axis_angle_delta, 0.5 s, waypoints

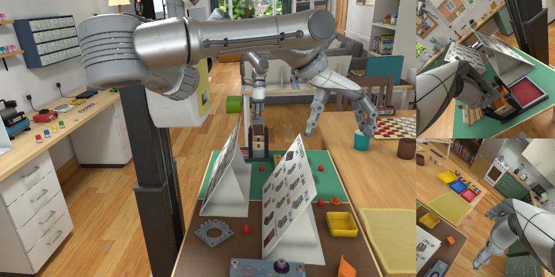R 496 -402 490, 0 0 -100, 100 8 0, 104, tips 9 -10 133, 25 112 135, 6 113 135, -11 113 131. L 296 433 215, 0 -7 -100, 1 100 -7, 0, tips 17 -42 134, 26 -58 135, 7 -58 135, -11 -46 60. Base. Camera 340 -1064 769, -18 90 -40, 98 16 -8

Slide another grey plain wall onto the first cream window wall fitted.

right rotation: -0.93 0.37 0.00 0.1; thumb: 0.0 0.0 0.0; middle: 0.0 0.0 0.0
left position: 0.0 -0.1 -1.0; rotation: -0.59 0.16 0.79 2.2; thumb: 0.1 -1.2 -0.4; index: -0.2 0.6 -0.2; middle: -0.1 0.5 -0.2; ring: 0.0 0.1 0.1
base: 0.0 0.0 0.0
